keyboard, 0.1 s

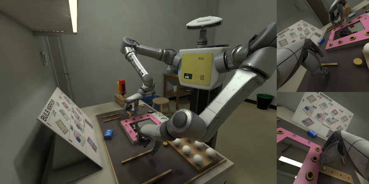R -69 367 701, -18 96 -23, -91 -25 -33, 1, tips 18 38 122, 19 64 124, 7 46 80, -11 44 71. L 17 377 432, -21 97 15, 79 26 -55, 27, tips 14 -21 134, 16 -81 135, 7 -47 80, -11 -43 71. Base. Camera 426, -1 29 96, 100 5 0

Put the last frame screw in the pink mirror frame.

R> d3 f9 w8 e1 l1 L> x1
